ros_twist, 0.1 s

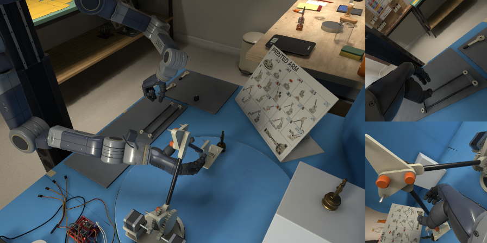R 650 -40 207, 46 89 3, 83 -43 -35, 46, tips 15 16 124, 21 78 126, 4 77 126, -12 78 122, -28 80 110. L 344 217 125, 5 -2 -100, 100 -5 5, 17, tips 15 -31 124, 23 -63 125, 6 -63 125, -10 -40 66, -22 -39 60. Base. Camera 901 -576 816, -37 67 -65, 88 48 -1

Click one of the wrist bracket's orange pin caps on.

right_twist: {linear: {x: 0.000, y: 0.000, z: 0.000}, angular: {x: 0.00, y: 0.00, z: 0.00}}
right_gripper: {position: 0.046}
right_thumb: {thumb_x: 0.000, thumb_y: 0.000, thumb_z: 0.000}
right_index: {index_x: 0.000, index_y: 0.000, index_z: 0.000}
right_middle: {middle_x: 0.000, middle_y: 0.000, middle_z: 0.000}
right_ring: {ring_x: 0.000, ring_y: 0.000, ring_z: 0.000}
right_little: {little_x: 0.000, little_y: 0.000, little_z: 0.000}
left_twist: {linear: {x: -0.021, y: 0.023, z: 0.007}, angular: {x: 0.01, y: 0.18, z: -0.09}}
left_gripper: {position: 0.018}
left_thumb: {thumb_x: 0.000, thumb_y: 0.000, thumb_z: 0.000}
left_index: {index_x: 0.000, index_y: 0.000, index_z: 0.000}
left_middle: {middle_x: 0.000, middle_y: 0.000, middle_z: 0.000}
left_ring: {ring_x: 0.000, ring_y: 0.000, ring_z: 0.000}
left_little: {little_x: 0.000, little_y: 0.000, little_z: 0.000}
cmd_vel: {linear: {x: 0.000, y: 0.000}, angular: {z: 0.00}}
